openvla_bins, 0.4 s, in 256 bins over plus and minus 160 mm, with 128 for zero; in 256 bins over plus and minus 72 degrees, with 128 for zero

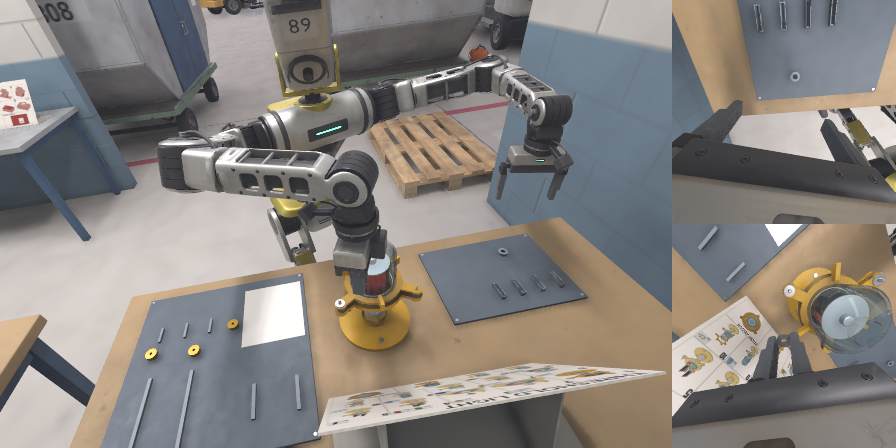R 42 101 569, 10 77 63, 25 -63 74, 17. L 470 -75 815, 10 77 63, -98 -2 17, 110. Base. Camera 676, -10 -77 -63

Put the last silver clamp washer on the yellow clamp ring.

187 100 147 128 132 132 1 128 128 128 128 128 128 255 128 128 128
